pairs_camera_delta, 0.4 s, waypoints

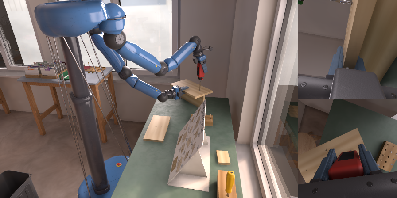R 388 -208 1560, 38 78 51, 29 42 -86, 46. L 289 -75 1680, 85 -27 44, 5 89 45, 19. Base. Camera 1648, -6 -89 -46

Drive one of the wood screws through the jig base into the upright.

R: position x=+2 y=+14 z=+6 rotation rx=-0.1 ry=+0.9 rz=+0.2 grip=-10 | L: position x=+1 y=-1 z=+0 rotation rx=-0.9 ry=+0.2 rz=-0.4 grip=-19 | base forward=+0 left=+0 turn_left=+0.0
